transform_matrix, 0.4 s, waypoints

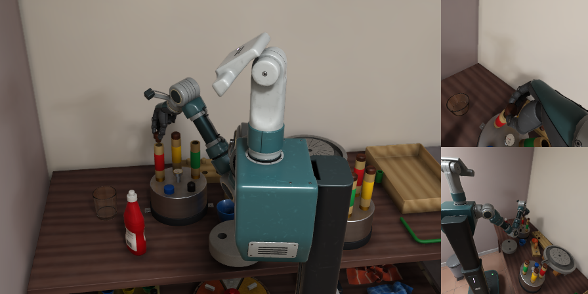R 359 -590 1117, 23 9 -97, 36 -93 0, 23, tips 14 26 124, 24 65 126, 6 65 125, -10 43 56, -22 42 51. Base. Camera 128 1001 2010, 1 -86 -51, -100 -2 1
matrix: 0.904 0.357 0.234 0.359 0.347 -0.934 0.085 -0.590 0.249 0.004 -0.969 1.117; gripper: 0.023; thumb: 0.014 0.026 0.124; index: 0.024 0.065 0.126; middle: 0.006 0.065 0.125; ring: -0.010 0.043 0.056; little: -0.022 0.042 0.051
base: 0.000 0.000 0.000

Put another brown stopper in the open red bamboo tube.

matrix: 0.907 0.357 0.225 0.359 0.349 -0.934 0.077 -0.590 0.238 0.008 -0.971 1.100; gripper: 0.008; thumb: 0.017 0.053 0.115; index: 0.022 0.048 0.120; middle: 0.006 0.053 0.120; little: -0.021 0.042 0.050
